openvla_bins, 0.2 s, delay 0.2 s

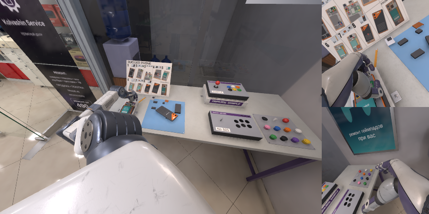R 475 130 228, 18 -18 97, 98 8 -17, 96, tips 15 -12 123, 21 106 124, 4 106 125, -13 107 122, -28 104 102. L -209 -33 889, 15 72 67, -24 69 -68, 15, tips 17 -27 107, 17 -69 108, 6 -43 75, -10 -41 66, -21 -39 60. Base. Head 57 46. Camera 671, 0 -69 -72

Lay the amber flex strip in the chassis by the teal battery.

128 128 128 128 128 128 255 128 128 128 128 128 128 128 128 128 128 128 128 128 128 128 135 117 144 127 73 77 25 127 132 127 128 131 127 128 128 127 128 128 127 128 127 127 128 128 128 128 128
